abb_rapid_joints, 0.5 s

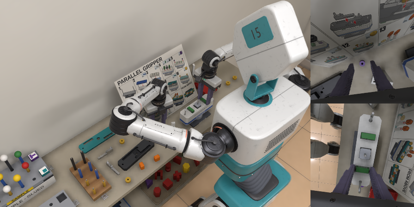R joints 96 29 -94 114 -85 87 -11, 377 -77 943, 0 0 -100, 100 9 0, 43. L joints 107 42 -116 112 96 -71 56, 418 179 894, 0 0 -100, -18 -98 0, 47. Torso joints 359. Base. Camera -320 747 2070, 54 -40 -74, -60 -80 0
T_ROB_R: MoveAbsJ [96.4,28.9,-93.5,113.6,-84.8,87.3,-10.6], vmax, fine, tool0;
T_ROB_R: g_MoveTo 43.0;
T_ROB_L: MoveAbsJ [106.8,41.6,-116.4,112.1,96.4,-71.3,56.1], vmax, fine, tool0;
T_ROB_L: g_MoveTo 46.7;
Set_torso [359.0];
Set_base [0.0,0.0,0.0];

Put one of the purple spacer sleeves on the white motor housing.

T_ROB_R: MoveAbsJ [97.3,29.0,-92.7,113.6,-83.7,88.0,-10.7], vmax, fine, tool0;
T_ROB_R: g_MoveTo 46.7;
T_ROB_L: MoveAbsJ [105.8,41.7,-116.8,111.9,95.3,-70.5,56.2], vmax, fine, tool0;
T_ROB_L: g_MoveTo 33.7;
